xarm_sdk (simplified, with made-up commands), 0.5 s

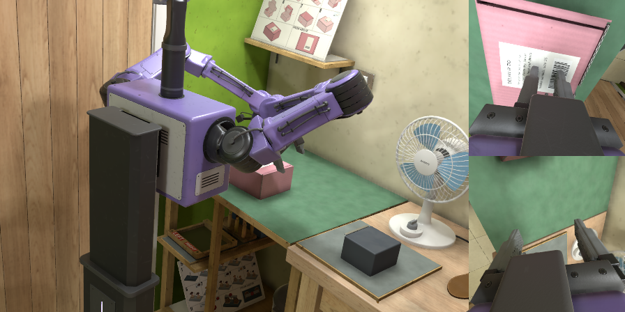R 428 -157 201, 50 -5 -87, 86 -9 50, 85. L 518 38 108, 4 0 -100, -99 10 -4, 28. Base. Camera -941 -1041 864, 72 58 -38, 66 -75 10
right.set_servo_cartesian([427.6, -156.9, 201.0, 149.9, -0.1, 84.1])
right.set_gripper_position(767)
left.set_servo_cartesian([518.1, 37.6, 107.8, -177.7, 0.1, -96.0])
left.set_gripper_position(252)
base.move(0.0, 0.0, 0.0)

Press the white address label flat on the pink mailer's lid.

right.set_servo_cartesian([428.5, -156.2, 201.2, 149.9, -0.1, 84.1])
left.set_servo_cartesian([542.6, 131.6, 176.0, -178.3, -0.1, -96.0])
left.set_gripper_position(766)
